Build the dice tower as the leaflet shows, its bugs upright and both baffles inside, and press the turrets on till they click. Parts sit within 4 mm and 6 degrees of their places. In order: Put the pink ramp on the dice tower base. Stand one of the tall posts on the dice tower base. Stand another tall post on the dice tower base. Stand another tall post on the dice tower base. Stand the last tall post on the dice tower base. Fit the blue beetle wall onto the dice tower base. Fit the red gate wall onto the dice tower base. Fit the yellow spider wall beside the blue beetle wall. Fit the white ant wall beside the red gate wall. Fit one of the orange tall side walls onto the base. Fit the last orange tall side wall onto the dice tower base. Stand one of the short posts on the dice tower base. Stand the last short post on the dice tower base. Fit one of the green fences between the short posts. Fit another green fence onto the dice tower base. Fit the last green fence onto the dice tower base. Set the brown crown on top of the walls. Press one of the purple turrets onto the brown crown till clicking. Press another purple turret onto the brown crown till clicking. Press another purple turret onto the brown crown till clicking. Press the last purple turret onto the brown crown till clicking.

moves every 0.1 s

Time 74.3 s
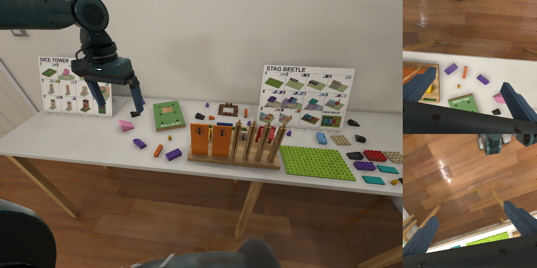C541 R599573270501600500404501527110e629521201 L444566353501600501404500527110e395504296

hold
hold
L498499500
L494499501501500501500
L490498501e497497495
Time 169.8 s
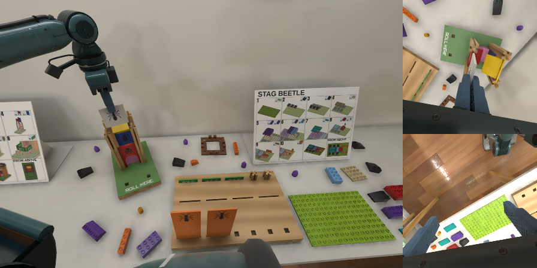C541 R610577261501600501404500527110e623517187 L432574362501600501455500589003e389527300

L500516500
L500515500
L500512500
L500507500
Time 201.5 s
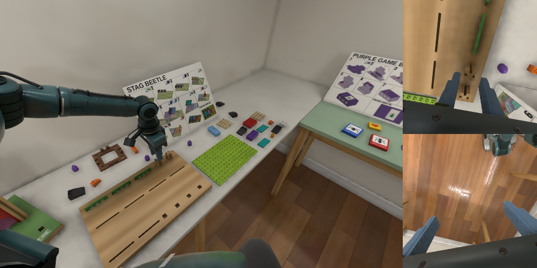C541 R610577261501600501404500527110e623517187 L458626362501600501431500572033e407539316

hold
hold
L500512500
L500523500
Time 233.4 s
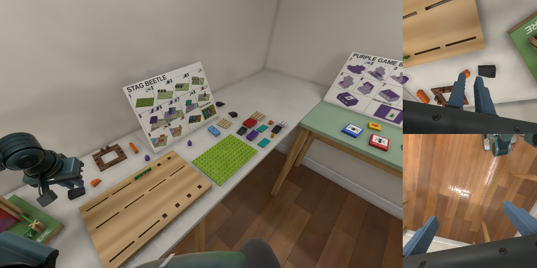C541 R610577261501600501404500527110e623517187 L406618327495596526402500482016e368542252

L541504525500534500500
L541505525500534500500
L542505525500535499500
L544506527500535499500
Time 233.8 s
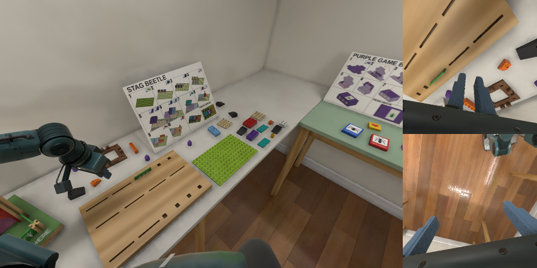C541 R610577261501600501404501527110e623517187 L423620338509596525405500531016e371541269

L546508527500534500500
L547514528501533500500e524500554
L544518527501529500500
L530520519501520500500
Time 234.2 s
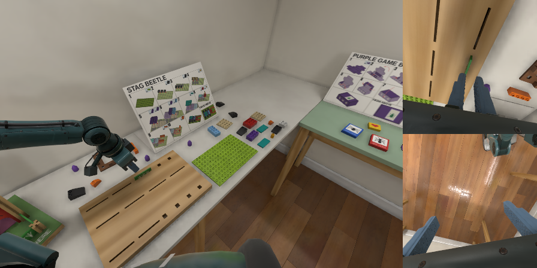C541 R610577261501600501404501527110e623517187 L442626349518596520427500569016e380542291

L515520508500510500500
L504512502
hold
hold
L499500499
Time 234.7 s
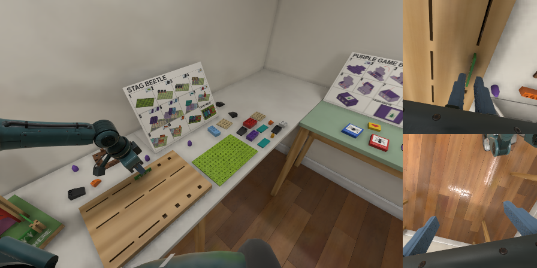C541 R610577261501600501404500527110e623517187 L445631350519596519431500572016e384543296

hold
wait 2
L499500500
hold
hold
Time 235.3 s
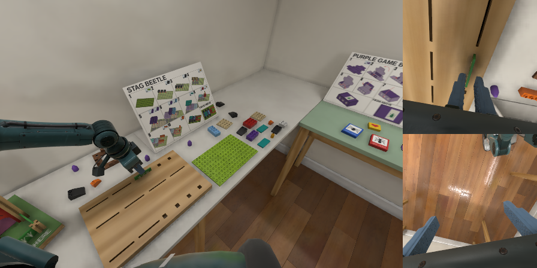C541 R610577261501600501404500527110e623517187 L444631350519596519431500572016e384543296

hold
L500508500
L500516500
L500517500
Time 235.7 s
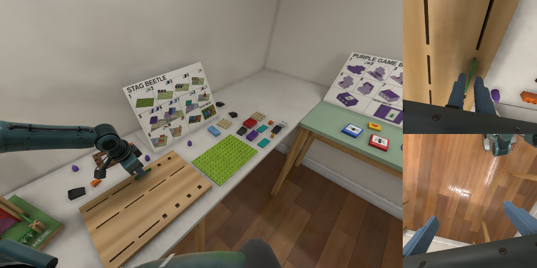C541 R610577261501600501404500527110e623517187 L444635350519596519431500572016e384544296

L500511500
hold
hold
L500500500
L500500500500500500484
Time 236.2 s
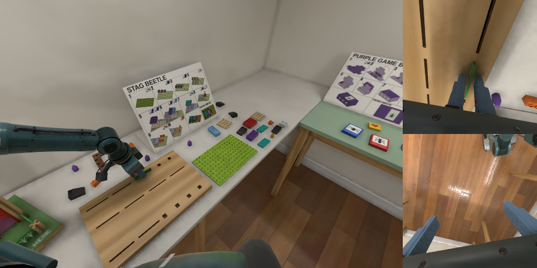C541 R610577261501600501404500527110e623517187 L444637350519596519431500572016e385545297

hold
hold
hold
hold
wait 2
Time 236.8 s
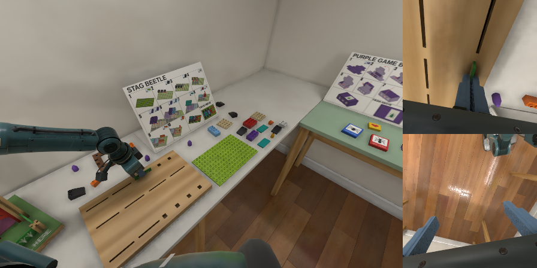C541 R610577261501600501404500527110e623517187 L444637350519596519431500572003e385545297

hold
L500491500
L499479499500499500500
L492462494500494500500
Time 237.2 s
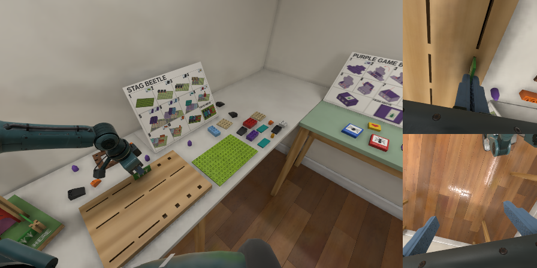C541 R610577261501600501404500527110e623517187 L444631350519596519430500571003e384544296

L482452487500486500500
L470453479500477500500
L460461471499469500500
L456470467499465500500
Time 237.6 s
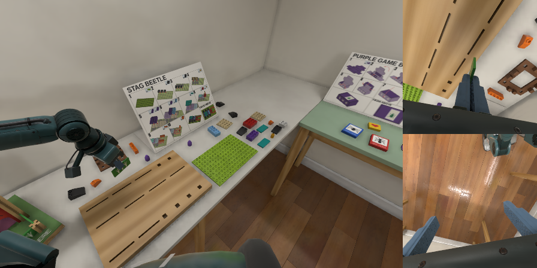C541 R610577261501600501404500527110e623517187 L430613340512596525409500542003e374541278

L456475467500464500500
L457479468500464500500e489507444
L458480469500463500500e493510447
L459480470499463500500e496510450
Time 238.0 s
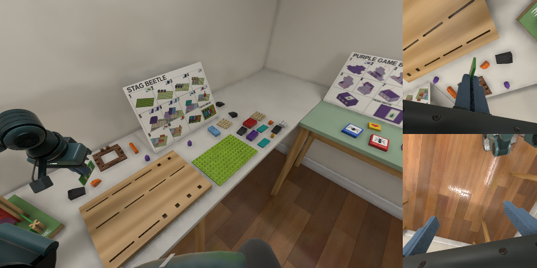C541 R610577261501600501404500527110e623517187 L415605329500596528400501499003e368543255

L459480469499463500500e500507454
L460479469499464500500e503508458
L459479467499464500500e506508460
L457476466500463500500e508508459
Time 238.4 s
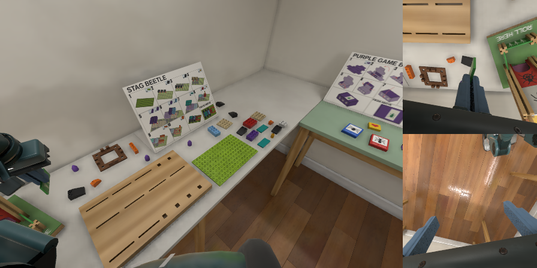C541 R610577261501600501404500527110e623517187 L396595314486596523417501444003e369546236

L456475465500464500500e510506463
L454473463499465501500e510505464
L453473460499467500500e512497464
L452474459499476500500e515490461
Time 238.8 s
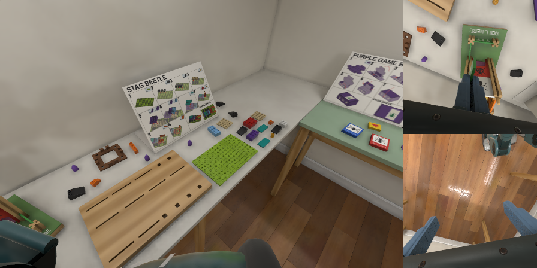C541 R610577261501600501404500527110e623517187 L377583298478597514453502412003e374548220

L454477462500486501500e516492465
L464488471500494501500
L478500482
L489502492
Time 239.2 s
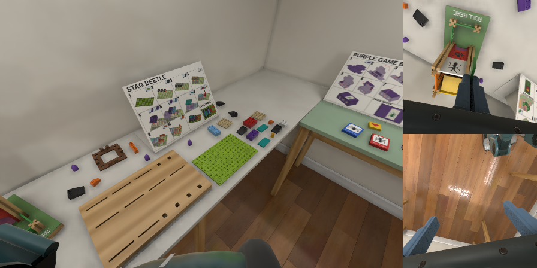C541 R610577261501600501404500527110e623517187 L364579287476596512460501408003e380546209

hold
hold
hold
L500501500
hold
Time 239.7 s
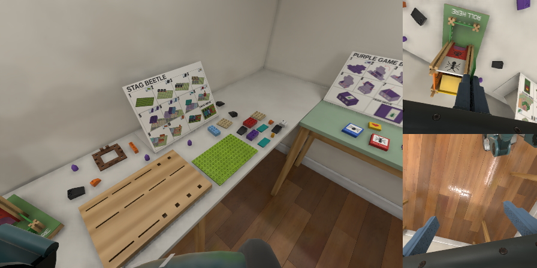C541 R610577261501600501404500527110e623517187 L364579287476596512460501408003e380546208

hold
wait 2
L500505500
L500511500
L500515500
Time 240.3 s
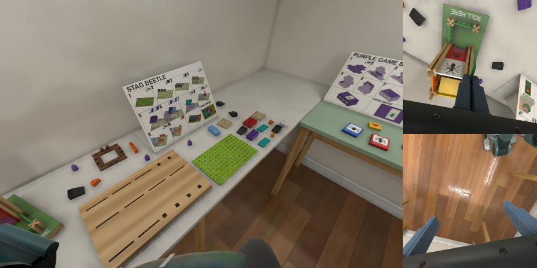C541 R610577261501600501404500527110e623517187 L364582287476596512460501408003e380546207

L500516501
L500515501
L501513500
hold
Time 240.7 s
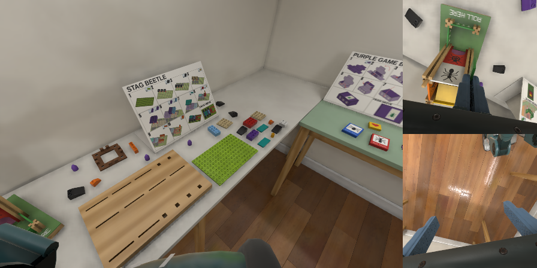C541 R610577261501600501404500527110e623517187 L364588287476596512460501408003e381547207

L500502500
L500500500
hold
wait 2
L500517500e502507499
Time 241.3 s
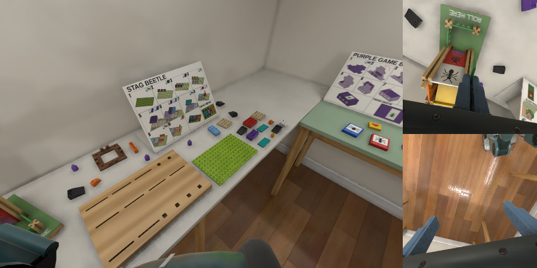C541 R610577261501600501404500527110e623517187 L364588287476596512460501408003e381547206

L500534500e503509499
L500543500e504510497
L500542500
L500541500e499497501
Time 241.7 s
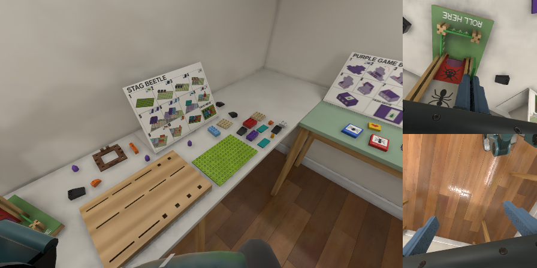C541 R610577261501600501404500527110e623517187 L364607287476596512460501408003e382552206

L500541500e494485506
L500541499e491480511
L500539499e490483514
L500527499e492487512
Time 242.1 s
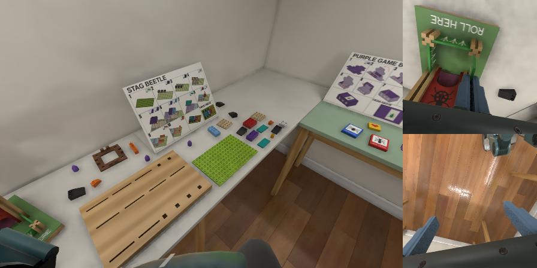C541 R610578261501600501404500527110e623517187 L363622287476596511460501408003e379545210

L500515500e494490510
L500505500500500500500e497494505
Le499499503
hold
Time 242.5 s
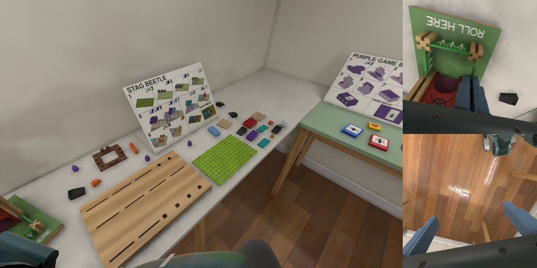C541 R610577261501600501404500527110e623517187 L363626287476596512460501408003e377542212

hold
L500510500e497498505
L500519500500499500500e493494514
L500518500
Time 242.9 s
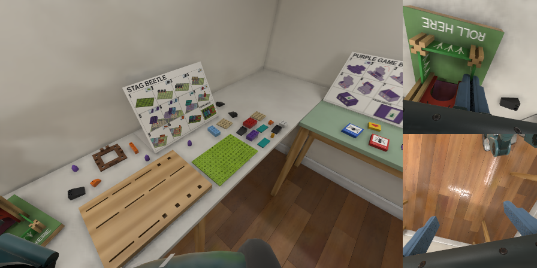C541 R610577261501600501404500527110e623517187 L363630287476596511461501408003e376541215

L500511500500500500513
hold
L500502500
hold
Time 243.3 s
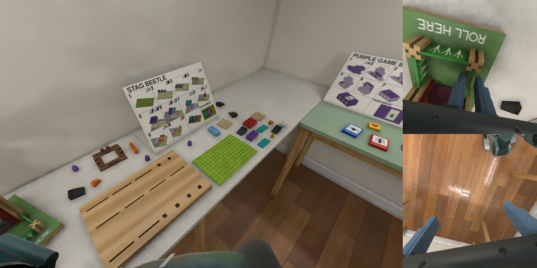C541 R610577261501600501404500527110e623517187 L363633287476596511460501408016e375541216

hold
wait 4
L501499501
hold
L500500500
